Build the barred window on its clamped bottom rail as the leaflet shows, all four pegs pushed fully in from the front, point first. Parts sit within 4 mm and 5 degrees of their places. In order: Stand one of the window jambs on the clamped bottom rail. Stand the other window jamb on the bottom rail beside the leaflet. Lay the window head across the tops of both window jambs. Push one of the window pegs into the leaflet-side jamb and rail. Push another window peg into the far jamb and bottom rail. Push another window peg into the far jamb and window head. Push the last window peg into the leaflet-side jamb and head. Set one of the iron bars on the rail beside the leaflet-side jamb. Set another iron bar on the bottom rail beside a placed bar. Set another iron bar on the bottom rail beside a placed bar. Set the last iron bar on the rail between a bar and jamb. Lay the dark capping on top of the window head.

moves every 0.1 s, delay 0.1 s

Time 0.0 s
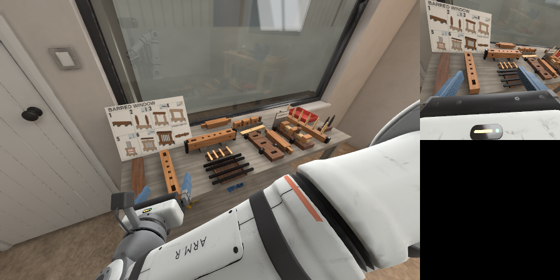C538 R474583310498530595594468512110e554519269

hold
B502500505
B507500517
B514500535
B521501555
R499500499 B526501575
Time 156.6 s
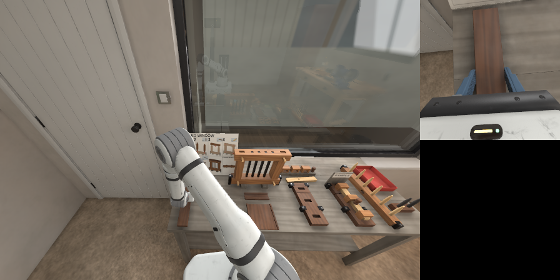C538 R467708375502582557600500496056e478567330

R530452519501511499500
R537458524500515499500
R540458524500516499500
R539458523501516500500
R537458524502515501500
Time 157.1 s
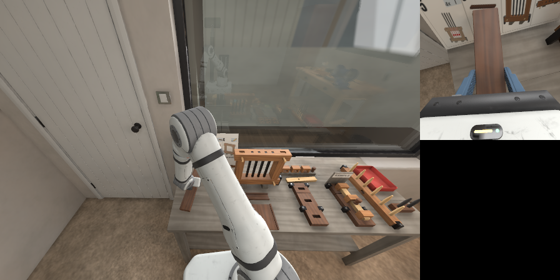C538 R481684385514582555597499477056e494548325

R534457527503515501500
R532455528504514500500
R530454529505513500500
R529454529505513500500
R528454528505512500500
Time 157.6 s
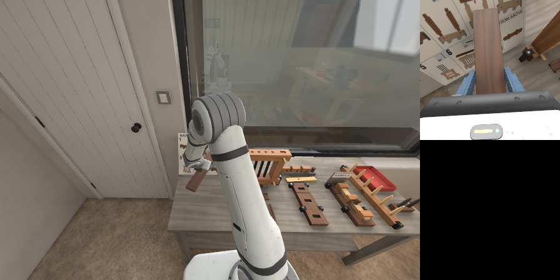C538 R498662398527579554589502454056e508538320

R529453526504512499500
R533454521503513499500
R538455515502515500500
R544462506501517501500
R548468498500519501500
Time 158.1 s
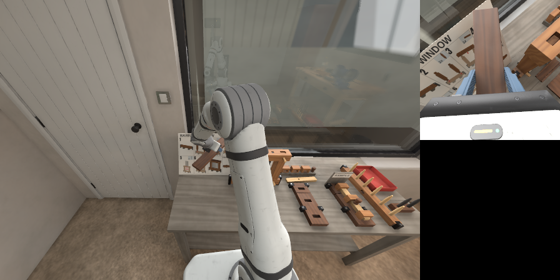C538 R514639410539577551576505435056e517532315

R551479488499520501500
R550487481498520501500
R549494474498520501500
R548497471498520501500
R548500470497520501500
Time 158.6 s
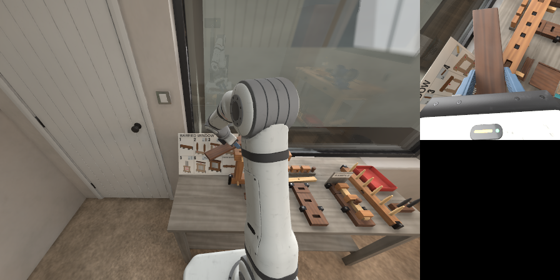C538 R538629404552579534549505413056e526528310

R548501471497520501500
R549501472497521501500
R550501471497521502500
R550502470497520502500
R547502471498518502500
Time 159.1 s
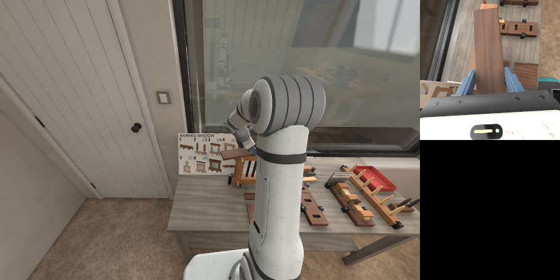C538 R563630389558581510515501401056e534526308

R530501481499512501500
hold
hold
hold
R500499500
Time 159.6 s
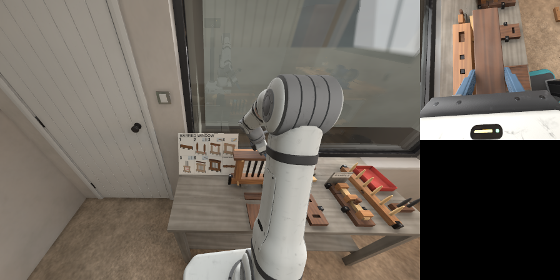C538 R576630382557582498497500400056e539526307

hold
R500500508
R500501524
R500502537
R500502541
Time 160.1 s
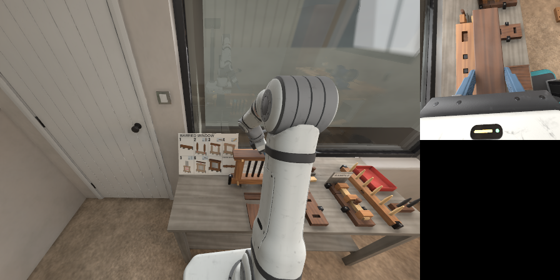C538 R576630386557582498498500400056e539527311

R500505533500500500500
R501512519
R500513507
R500507501
hold
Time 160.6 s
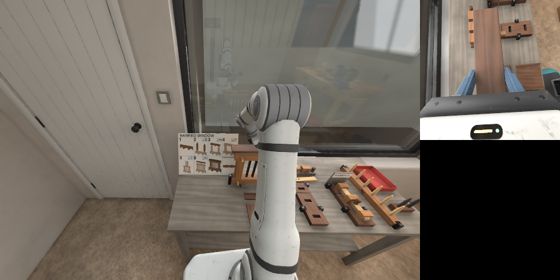C538 R576635399557582498497499400056e539534322

hold
hold
R500500500
R500502500
R500504500
R500504500
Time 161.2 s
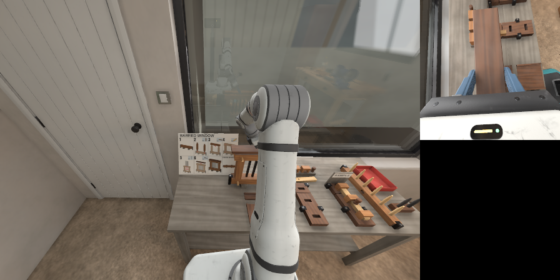C538 R576636399557582498497499400056e539535323

R500504500
R500505500
R500507500
R500500501500500500500
R500500500
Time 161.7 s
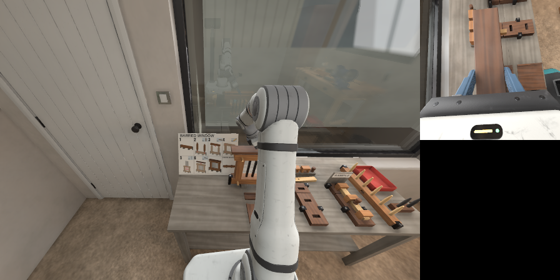C538 R576637400557582498497500400056e540535324

hold
hold
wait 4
R500502500
hold
hold
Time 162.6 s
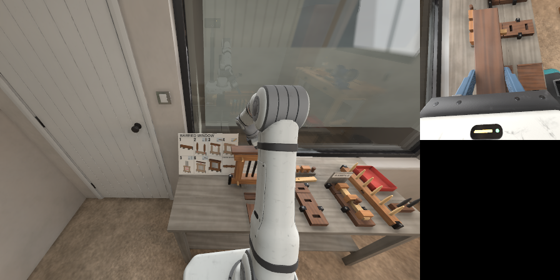C538 R576637400557582498498500400056e539535323

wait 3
R500503499
hold
R499502500
R499502500499500500500
hold
R499502501
R500502501
hold
R501502501
R502503500
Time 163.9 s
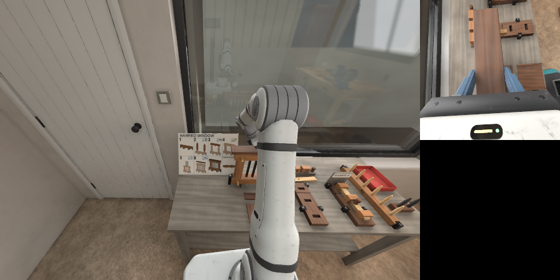C538 R576637400557582498498499400056e539535324

R502502499
hold
R502502499
R502503498
R502503497
R501502497
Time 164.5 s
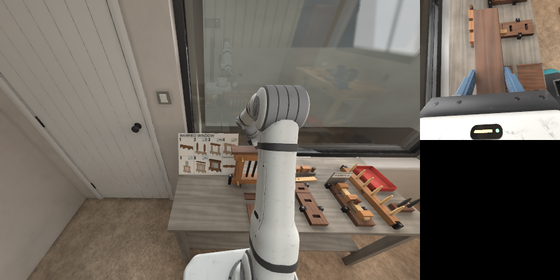C538 R576637399557582498498500400056e540535323

R500502498
R499503499
R499503500
hold
R497502500
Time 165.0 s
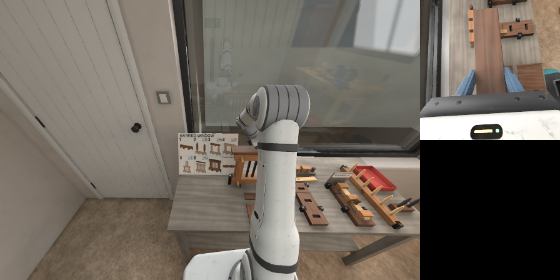C538 R576637399557582499498500400056e539535323

R497502500
R498502501
R500502502
R501503502
R502503503
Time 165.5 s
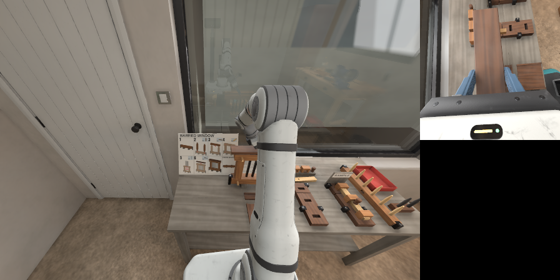C538 R575637400557582498498499400056e539535324

R503502502
R503502502
R504502501
R504502500
R503503499
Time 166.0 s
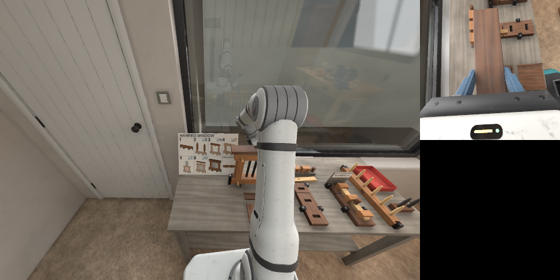C538 R576637400557582498498499400056e540536324

R502503498
R502503497
R501503496
R501502496
R502503497
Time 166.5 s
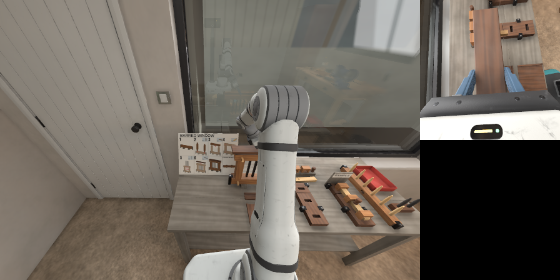C538 R577637400557582499498500400056e540535323

R501503497
R500503497
R500502497
R500503497
R499503497
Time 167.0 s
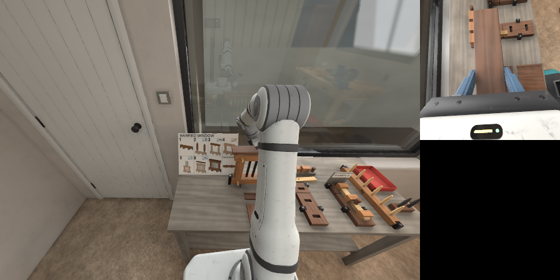C538 R577637399557582499498500400056e540535323

R498503497
R497502498
R497502499
R497502500
R499502500
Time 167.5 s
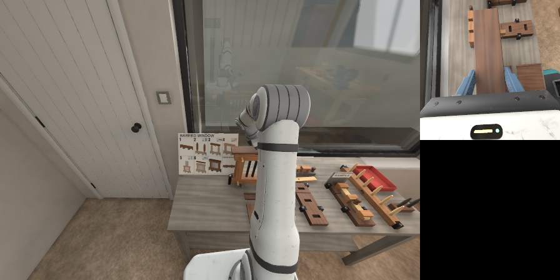C538 R576637398557582498498499400056e539535323

R500502500
R501502500
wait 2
R500503500
R500503501
R499503502
R498502503
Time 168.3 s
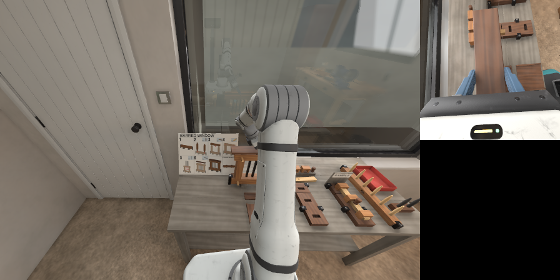C538 R576637399557582498498499400056e539535323

hold
R498503503
hold
R498502503
R499502503
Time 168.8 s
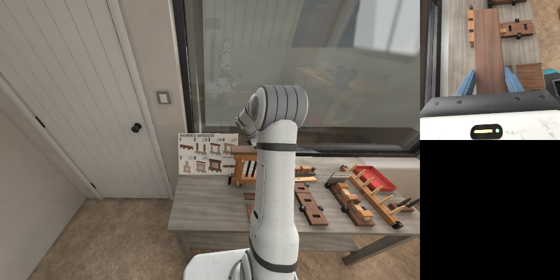C538 R575637399557582498497499400056e539535324

R500502503
R500503502
R501502502
R502502502
R503503503
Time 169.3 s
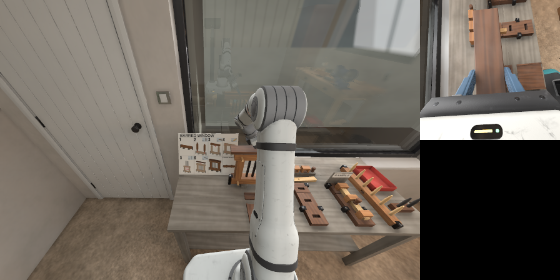C538 R575637400557582498497499400056e539536324

R503502502
R503502501
R503502500
R504502499
hold
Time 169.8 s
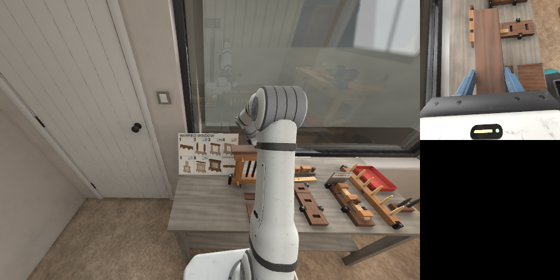C538 R576637401557582498497499400056e540536324

R503503499
R502503499
R502502498
R503502498
R503503497
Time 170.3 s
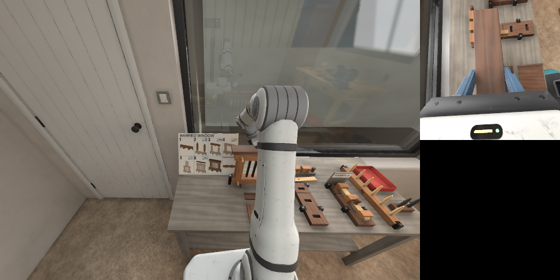C538 R577637400557582498498499400056e540535324

hold
R502502498
hold
R501503497
hold
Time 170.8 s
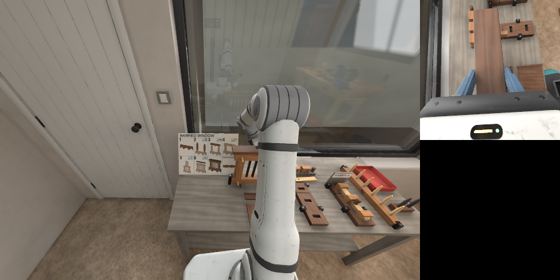C538 R577637400557582498498499400056e540535323

hold
R500502498
R499502497
hold
R498503497
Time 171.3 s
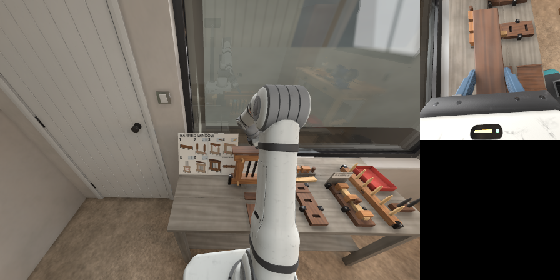C538 R577637399557582498498500400056e540535323

R497502498
hold
R498502499
R498502499
hold
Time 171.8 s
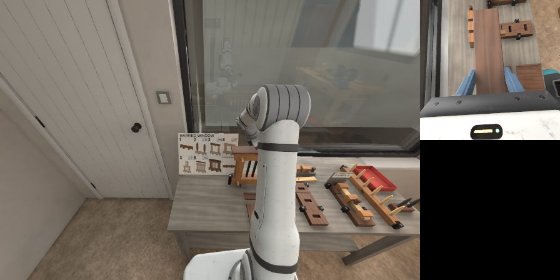C538 R576637398557582498498499400055e539535323

hold
R498502500
R497503501
R497502501
hold
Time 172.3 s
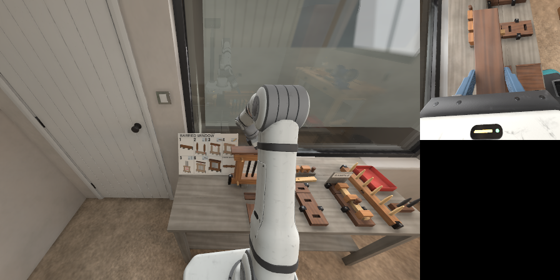C538 R575637399557582498498499400056e539535323

R498502501
R498502501
R498502502
hold
R499502503
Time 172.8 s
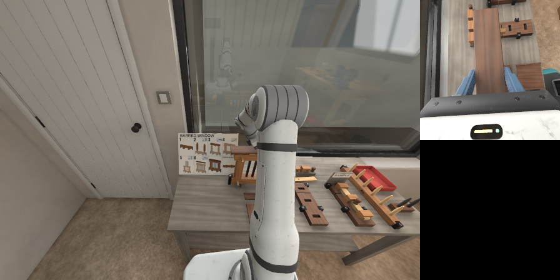C538 R575637399557582498498499400056e539535323

hold
R499502503
R500502503
R500502503
R500502503
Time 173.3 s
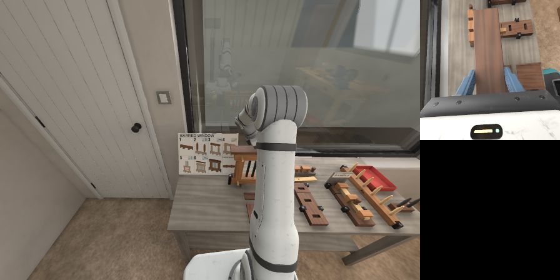C538 R575637400557582497497499400056e539535324

R501502503
R502502504
hold
R502502501
R503502500
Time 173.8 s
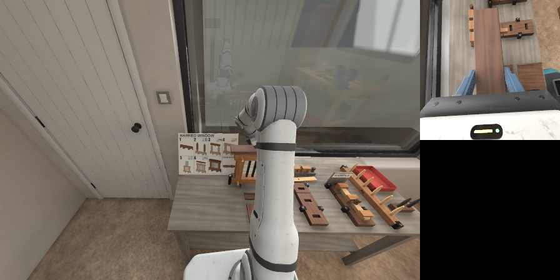C538 R575637400557582498497499400055e539536324

hold
R504502501
hold
R503502500
R503502499
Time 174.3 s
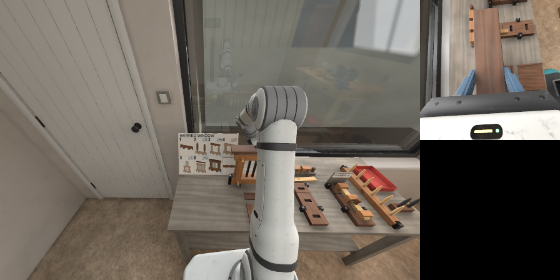C538 R576637401557582498497499400055e540536324

R504502499
hold
hold
R502503499
R503502498
hold
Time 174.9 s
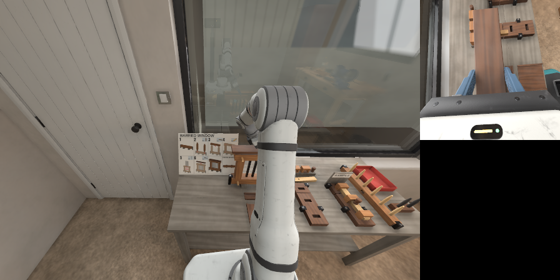C538 R577637400557582498498499400055e540536324

hold
R501503498
hold
R501502498
R501502498
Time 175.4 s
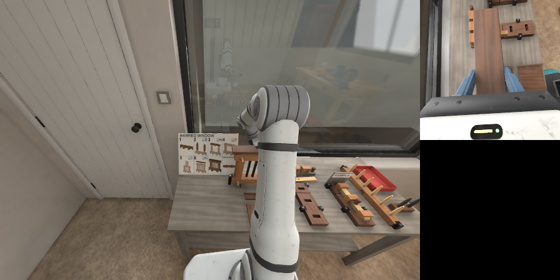C538 R577637400557582498498500400055e540535324

R500502497
hold
R501502497
R500503497
R498502497
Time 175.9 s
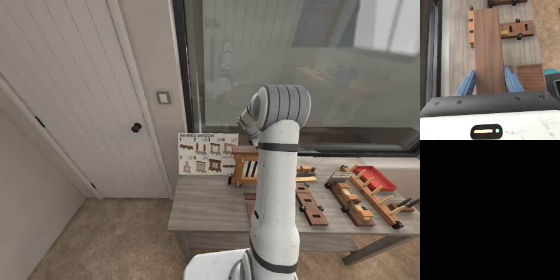C538 R577637399557582499498500400055e540535323

hold
hold
R498502500
R497502500
hold
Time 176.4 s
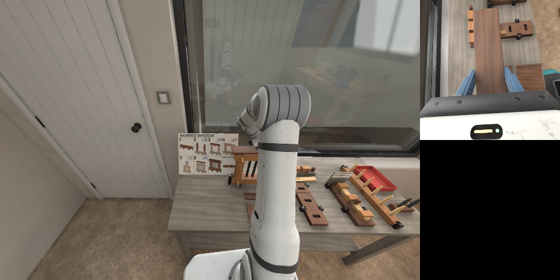C538 R576637399557582498498499400055e540535323

hold
R498502501
R497502502
R498502503
R500502503
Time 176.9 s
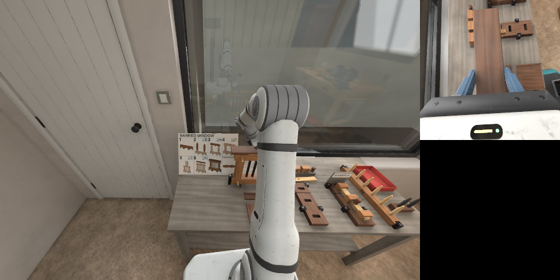C538 R575637399557582498498499400056e539535323

R501502503
R502502503501501501500
R503502502501502501500
hold
R502502500500499501500
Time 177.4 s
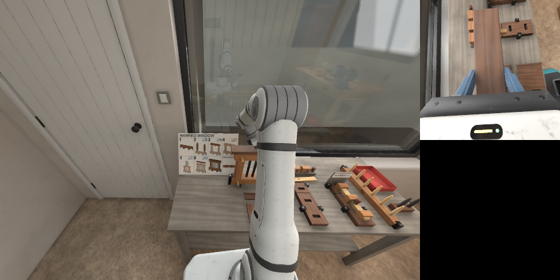C538 R576637400557582497496499400055e540535324

R501502499500497501500
R502502499
hold
hold
R500502500500500500500
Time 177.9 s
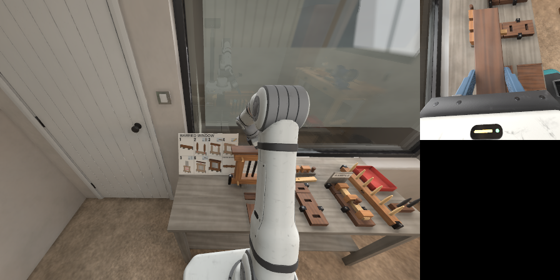C538 R576637399557582498498499400055e540535323

R501502500500502500500
R501502500500503500500
R500503500500502500500
R500502499
R499502499500500500500
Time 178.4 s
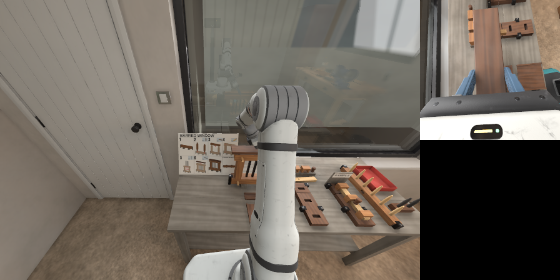C538 R576637399557582498497499400055e540535324

hold
R499502500500498500500
R498502500
R498502500500500500500
hold
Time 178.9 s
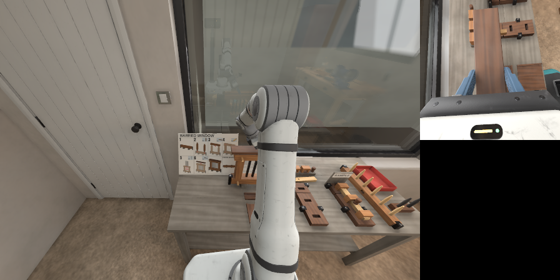C538 R576637399557582499498500400055e539535323

hold
R502498501
R504497501
R508497501500501501500
R511498500
R508499500
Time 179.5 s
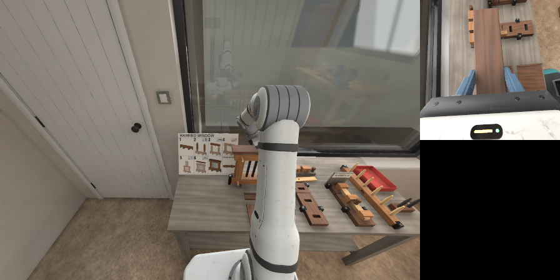C538 R577636399557582498497499400055e540535323

hold
R500499500
hold
hold
R500501500
R500503499
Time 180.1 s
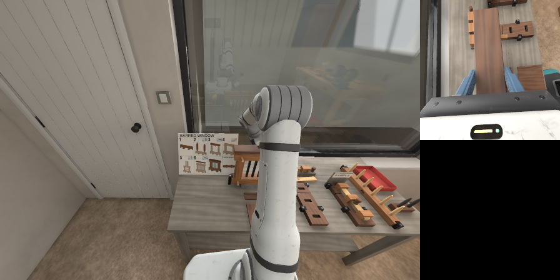C538 R579636400556583498497499400055e541535323

R500505499
R501505499500499500500
R500506500
R500507500
R500504500
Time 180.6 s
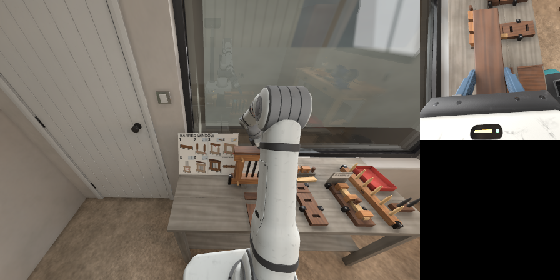C538 R580638400556583498498499400056e541536324

hold
hold
R500500500500500500500
hold
hold
hold
R500499500
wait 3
R500499500500500500521
